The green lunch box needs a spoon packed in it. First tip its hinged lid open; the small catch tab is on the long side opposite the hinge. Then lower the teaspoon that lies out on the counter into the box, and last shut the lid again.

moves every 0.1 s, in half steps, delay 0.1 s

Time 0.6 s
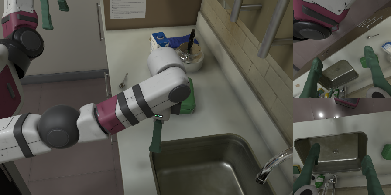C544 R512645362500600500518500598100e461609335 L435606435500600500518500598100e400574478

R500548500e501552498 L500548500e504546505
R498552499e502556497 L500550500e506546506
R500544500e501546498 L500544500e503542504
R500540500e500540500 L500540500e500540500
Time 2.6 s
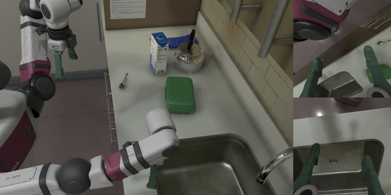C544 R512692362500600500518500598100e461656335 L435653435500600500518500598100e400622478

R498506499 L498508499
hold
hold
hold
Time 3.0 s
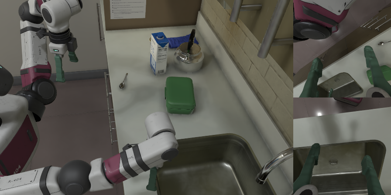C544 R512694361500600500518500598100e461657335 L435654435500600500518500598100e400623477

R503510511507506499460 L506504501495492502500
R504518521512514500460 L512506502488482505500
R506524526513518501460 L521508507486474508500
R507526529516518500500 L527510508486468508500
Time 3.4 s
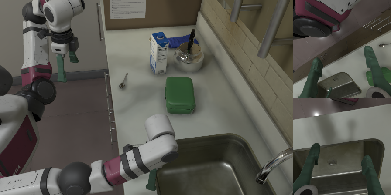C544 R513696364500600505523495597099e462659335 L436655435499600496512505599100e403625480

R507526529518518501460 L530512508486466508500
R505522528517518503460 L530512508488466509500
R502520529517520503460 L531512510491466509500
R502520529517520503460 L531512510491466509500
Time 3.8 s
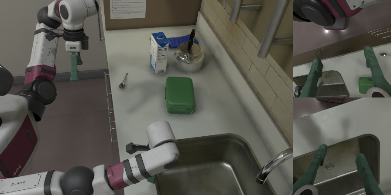C544 R514701370500599517537484592067e462664335 L443657437494599484486515598100e412632486

R503520527516518504460 L534512510491466509500
R504518525516518504460 L537514511492466510500
R503516524516518504460 L537514511493466508500
R502514526517518507500 L538514510493466508500
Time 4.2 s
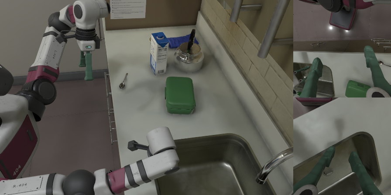C544 R515705376501596528551475583031e462669334 L451660440492597475459520589100e419639489

R502512526517518507500 L540516511493466508500
R501512523515518506500 L541516513494464506500
R502512522515518506500 L541516513494464506500
R503512523516518509500 L542516512493466505500
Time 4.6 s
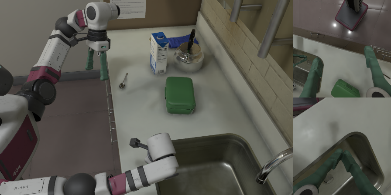C544 R515708382501592539563469571000e462673335 L459664443494595468436521574100e424646491

R502510522516518509500 L543518513493466505500
R502508522516518509500 L545518514494464506500e499508502
R500508521514518508500 L542516514494464506500e505514503
R498508520513516510500 L542514512494466503500e531540501
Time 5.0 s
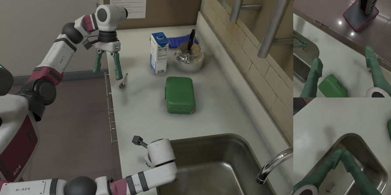C544 R516710387501587550574466558000e462677334 L469668446499592462418521553100e428651492

R501506519515516510500 L546514512494468503500e535546499
R504506518515518510500 L550516514494466503500e524532497
R504506518515518510500 L549518516494464503500e517522498
R502504517515516510500 L549516516494464503500e517522498
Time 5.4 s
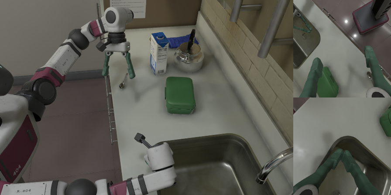C544 R516712391502581558584467544000e461681335 L479671449506590457406520528100e434659492

R500504516514516512500 L550514517494464503500
R500504516514518512500 L552516518494464503500
R502504517514518512500 L554516518494464503500
R503504515514516512500 L554514518493464501500
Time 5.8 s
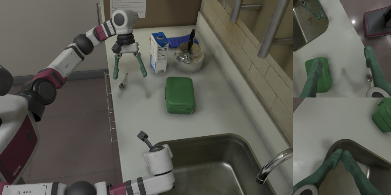C544 R516713395503575566591471529000e461684335 L490675453515588455401517500100e438664491

R501502514514516512500 L554514518493464501500
R502502513514516512500 L554514518495464502500
R502502513516516513500 L556512519495464502500
R503502511515516515500 L557512520493464501500
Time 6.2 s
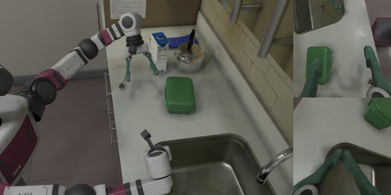C544 R516713398505568573596478514000e460688335 L502678457526586456405514472100e443669489

R503500511513514514500 L557514520493464501500
R502500513513514514500 L557512520493464501500
R503502511515516515500 L557510520494462499500
R504502509515514515500 L559512521496462500500
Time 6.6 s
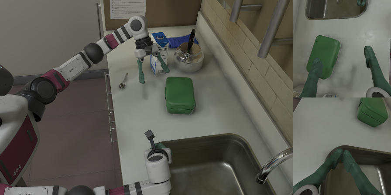C544 R517714401507561579599488501000e459691335 L515681462536584459416510447100e449672486

R502500508511512513500 L557512520495464502500
R503500506510512510500 L557512520493464501500
R503500504508508507500 L557512520496462500500
L556514519496462500500
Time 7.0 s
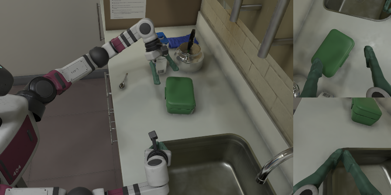C544 R518714403509554584599499490000e458694335 L528684467545583466434505425100e455673482

L555524517495464502500
L553536516496464503500
L547538515499468502500
L535536511499476502500
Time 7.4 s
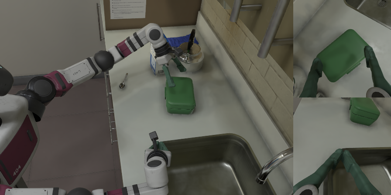C544 R518714403510553584599500489000e458694335 L541691471552583478460501408100e462675475

L519522506500486500500
L506508501
hold
L498498499500500500500
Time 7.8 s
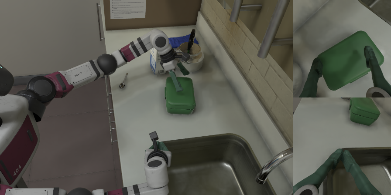C544 R518714403510553584599500489000e458694335 L545695472553583482468500405100e463676474

hold
L500500500
L500516500
L499536502
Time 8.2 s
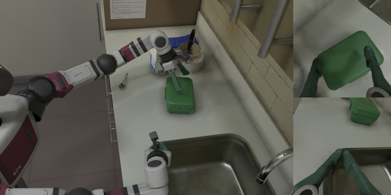C544 R518714403510553584599500489000e458694335 L545695472553583482468500405100e462676474

L502540501
L500534500500498500500
L493520492500496500500
L482510483500494500500
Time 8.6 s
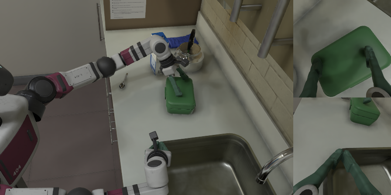C544 R518714403510553584599500489000e458694335 L545702472553583482469500405100e461680475

L469510469500488500500
L454510456500482500500
L441510446500480500500
L433510440500478500500
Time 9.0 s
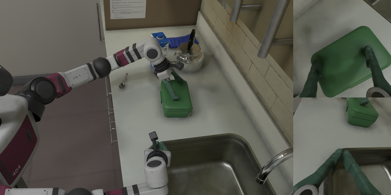C544 R518714403510553584599500489000e458694335 L537702464557582488479500402100e453685482

R502500501 L434510434500480500500
L439510432500482500500
L445510430500482500500
L453510428500484500500
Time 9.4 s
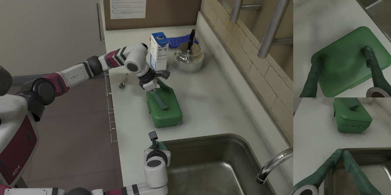C544 R518714403510553584599500489000e458694335 L523702450560580497495500400100e449687484

L466510438500486500500
L479510456500490500500
L489496475
L495482493
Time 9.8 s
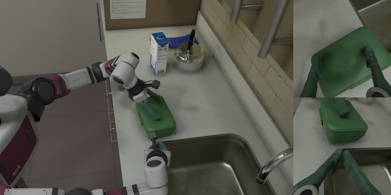C544 R518714403510553584599500489000e458694335 L516702438561579502504500400100e454691479

L476480507502502501500
L441488515503502499500
L420498520502502497500
L414506523502502497500
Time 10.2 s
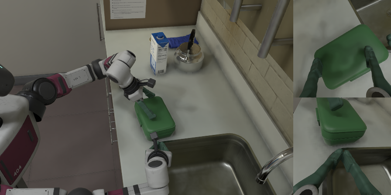C544 R518714403509553584599500489000e458694335 L507699439561579503503501400100e447682486

R500500500 L427510521501500498500
L444508515501500498500
L468504505
L488502500
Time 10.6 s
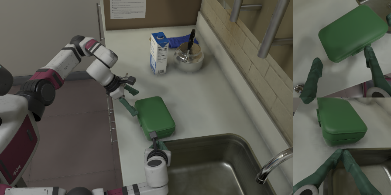C544 R518714403509553584599500489000e458694335 L493701444564577504503503400100e429659494

L500502500
L502500501499500502500
R499500502
hold
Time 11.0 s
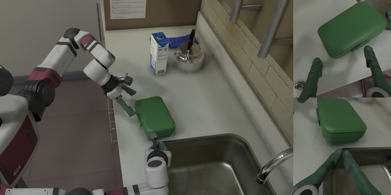C544 R518714403510553584599500489000e458694335 L492701443563578503503502400100e429658494

hold
hold
L500528500500498491500
L501554498502498485500
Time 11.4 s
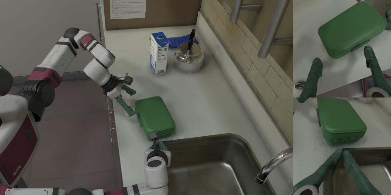C544 R518714403510553584599500489000e458694335 L492701443563578503503502400100e429658493

R497500510502498501500 L502558497500500488500
R496502520504496500500 L507550499499498493500
R495502522 L515532502
R496502520503498499500 L522514501
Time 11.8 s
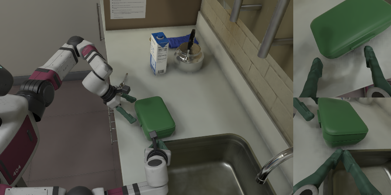C544 R517714405508551585600500490000e458693336 L493713443570572504504502400100e430671495

R494500519503498499500 L518502492
R494500519 L510500483
R494500519 L507500479
R491500520 L508500477500502500500
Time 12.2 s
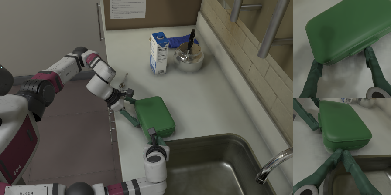C544 R516714410508550586600500491000e458692339 L497715442569572505505502400100e434683493

R489500524 L508498477
R485500526502496501500
L504498481
hold
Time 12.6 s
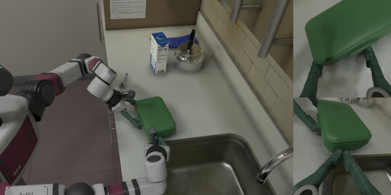C544 R517714409509550586599500490000e458693339 L497715441569572508508503400100e437688491

R485500526
hold
L504496480494510499500
L504496481489512499500
R485504526 L504492481482512499500
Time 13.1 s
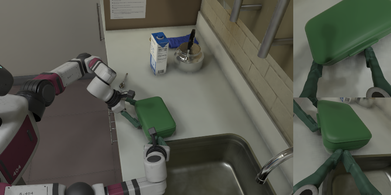C544 R517714409509550586600500490000e458692339 L497715441569572507508502400100e436687491

R485506526 L502490480476510498500
R488510525 L504490480471510498500
R486514524 L504490480473510499500
L504494481482508499500
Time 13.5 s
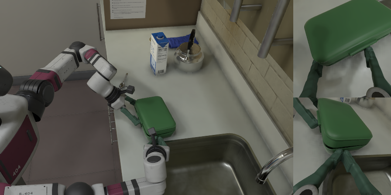C544 R517714409509550586600500490000e458692339 L497713441570572496506489401100e430673495

R488514525
L505500482494508499500
hold
hold
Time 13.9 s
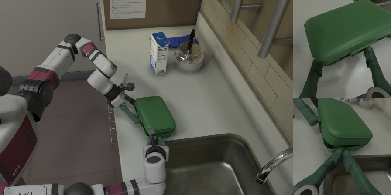C544 R517714409509549587600500490000e457693339 L497712441570571492506483402100e427666495

R492510514 L506500494498508499500
R497506501 L506496506503506499500
R500498484 L509478512509502500500
R499486465 L510458515513496501500
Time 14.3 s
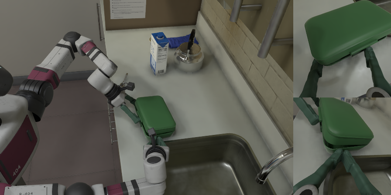C544 R516715409507550587600500492000e458693338 L498711442570571493505485401100e427662495

R489476441 L517438511514494499500
R480468425 L525430512514494499500
R475466417 L536430513513496501500
R475468422 L544436515511496501500
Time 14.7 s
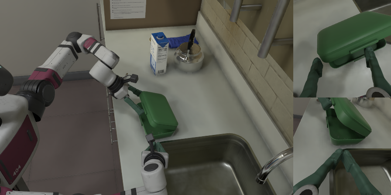C544 R514710398508550586600500491000e456700331 L501699445570572502508495400100e431664494

R480474436 L553446520
R486480456 L561456522503498499500
R492490477 L563468523
L559478521
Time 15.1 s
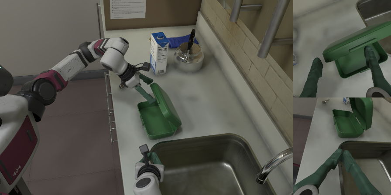C544 R510704384508550586600500491000e455704322 L512687449569572506510499400100e443673489

L551486519501500498500
L540492515
L521496507
hold
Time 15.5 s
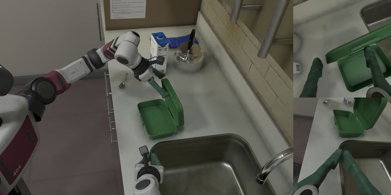C544 R510704383507550586600500492000e455704322 L524684453569573506509500400100e451677484

hold
hold
hold
hold
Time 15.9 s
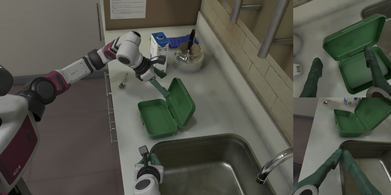C544 R510704383507550586600500492000e455704322 L524684453569572507510500400100e451677484

hold
L474506502500500500460
L450516504499498502460
R497498501 L447530509493492505460
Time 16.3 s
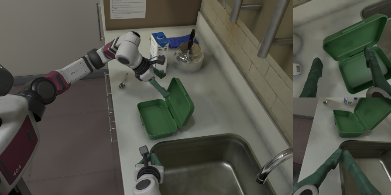C544 R510704383507550586600500492000e455704322 L522684453569572507510500400100e449676486

L456546512484486507500
L470554513482484508460
L481554514483484511460
L486556513483486509460
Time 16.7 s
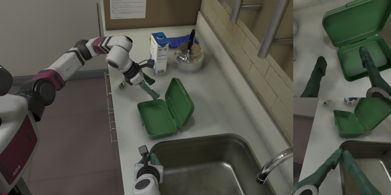C544 R510704383507550586600500492000e455704322 L512695456565576506520490403072e435670493

L489558512486488508463
L491554509492492507500
L495550504496496503500
L497544501
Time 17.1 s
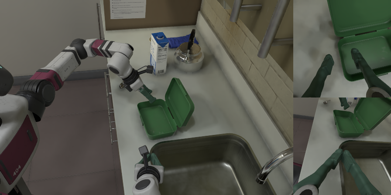C544 R510704383507550586600500492000e455704322 L510706458561580504528483406040e433672494

L498536499
L500520500
hold
L500500500
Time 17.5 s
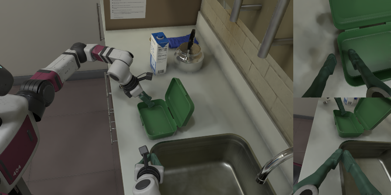C544 R510704383507550586600500492000e455704322 L510714458560580504529483406030e432677494

hold
L500500500500500500470
L500502500
L500506500
L499506497
L499506497
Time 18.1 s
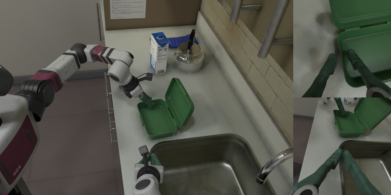C544 R510704383507550586600500492000e455704322 L510714458560580504529483406024e432677494

L500506500
L500504500
L500504500
L501504503
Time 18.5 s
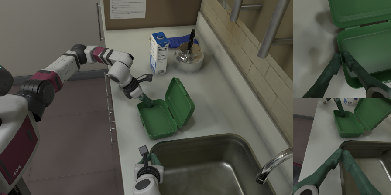C544 R510704383507550586600500492000e455704322 L510715458561579504529483406002e432679494

L507502513
L514502528500498500500
L525502550499498497500
L536502568500500496500
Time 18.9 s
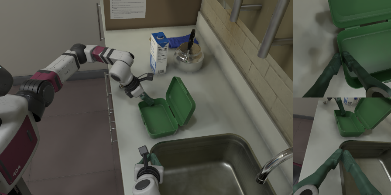C544 R510704383507550586600500492000e455704322 L512715461561579504529483406002e431678494

L551500577503500495500
L562500578504502493500
L567500574502504492500
L566500566502504492500
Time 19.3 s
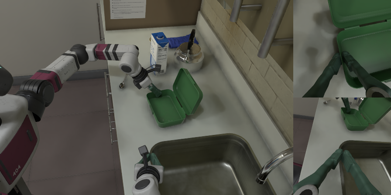C544 R510704383507550586600500492000e455704322 L521715476562578504527482405002e432680494

L553500552504502493500
L537502537
L522502519503500495500
hold
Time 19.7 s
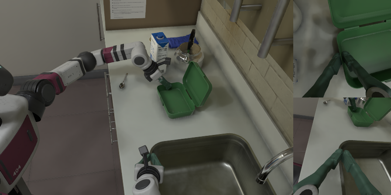C544 R510704383507550586600500492000e455704322 L532715488564577503525482405002e439686490

hold
hold
L502504501501500498525
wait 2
L501500503
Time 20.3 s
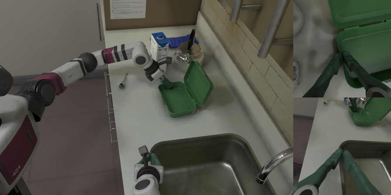C544 R510704383507550586600500492000e455704322 L533715488565576503525483405002e439686490

L501498503
L501488503
L497460505
L493438508500504500500
